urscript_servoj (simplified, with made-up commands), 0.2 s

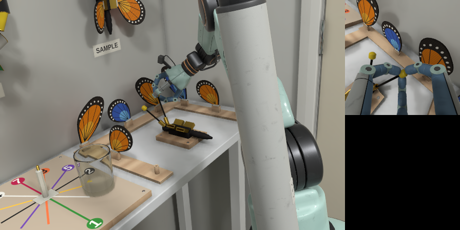R joints 56 35 85 71 62 -11, 493 -401 1035, 75 26 -60, 18 -96 -19, 13, tips 0 -13 132, 13 7 132, -14 7 132. Torso joints 253. Base. Camera -161 582 1445, 48 -79 -38, -87 -48 -9
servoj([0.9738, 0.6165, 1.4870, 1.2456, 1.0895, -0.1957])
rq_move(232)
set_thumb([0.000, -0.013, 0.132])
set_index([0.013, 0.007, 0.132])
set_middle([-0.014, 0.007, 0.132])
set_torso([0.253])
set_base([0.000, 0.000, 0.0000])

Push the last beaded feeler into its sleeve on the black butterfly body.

servoj([0.9741, 0.6132, 1.5066, 1.2531, 1.0845, -0.2131])
rq_move(255)
set_thumb([0.000, -0.010, 0.130])
set_index([0.005, 0.005, 0.128])
set_middle([-0.005, 0.004, 0.127])
set_base([0.000, 0.000, 0.0001])
